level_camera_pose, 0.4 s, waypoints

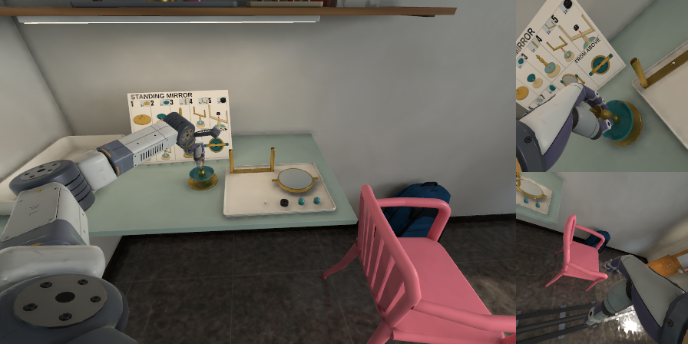R 435 264 53, 0 100 0, 44 0 90, 96, tips 15 -12 123, 21 106 124, 4 106 125, -13 107 122, -28 104 102. L -219 484 716, 0 100 0, 4 0 -100, 16, tips 20 -31 124, 23 -63 125, 5 -60 125, -10 -43 56, -22 -41 51. Base. Head 36 36. Camera 568, 0 59 81, 100 0 0
R609566263500600500544500590096t500500500i500500500m500500500r500500500l500500500 L445621429500600500504500400016t500500500i500500500m500500500r500500500l500500500 B500500500 E500500

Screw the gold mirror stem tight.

L445621429500600500488500401001t491470487i498516494m500511495l501501501 E499500
